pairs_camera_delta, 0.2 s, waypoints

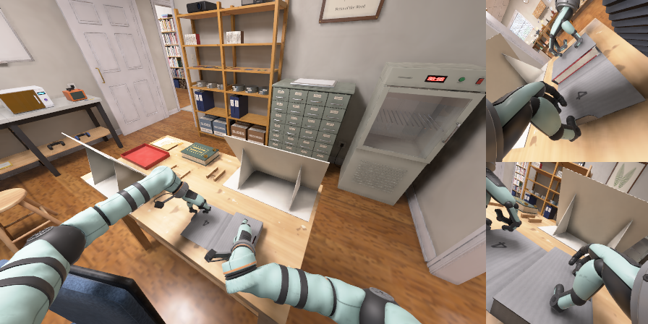R -17 256 561, -23 50 83, 40 -73 55, 28, tips 14 11 90, 13 67 91, 5 37 63. L -170 206 654, 7 81 59, -99 0 12, 12, tips 14 -22 89, 15 -56 88, 5 -37 60. Base. Camera 574, -2 -81 -59

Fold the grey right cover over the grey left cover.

R: position x=-2 y=+4 z=+3 rotation rx=+0.3 ry=+0.3 rz=+0.0 grip=+2 thumb thumb_x=+1 thumb_y=-4 thumb_z=-1 index index_x=+0 index_y=-1 index_z=+0 middle middle_x=+0 middle_y=+0 middle_z=-1 | L: position x=-1 y=-14 z=+15 rotation rx=-0.5 ry=-1.2 rz=-9.3 grip=+13 thumb thumb_x=+0 thumb_y=+9 thumb_z=+2 index index_x=-1 index_y=-9 index_z=+4 middle middle_x=+0 middle_y=+0 middle_z=+2 | base forward=+0 left=+0 turn_left=+0.0
